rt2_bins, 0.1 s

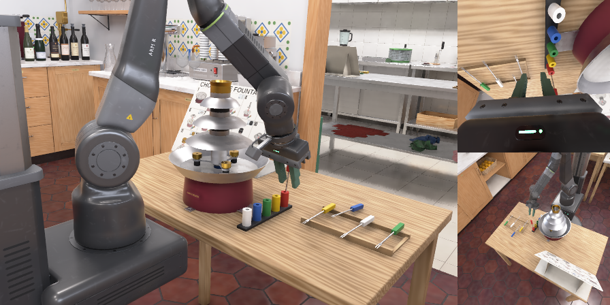R 425 -199 880, 43 5 -90, 3 100 7, 28. Base. Camera -366 -697 1219, 72 63 -29, 67 -75 3

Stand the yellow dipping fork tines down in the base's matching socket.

0 129 122 124 128 142 129 191 128 128 128
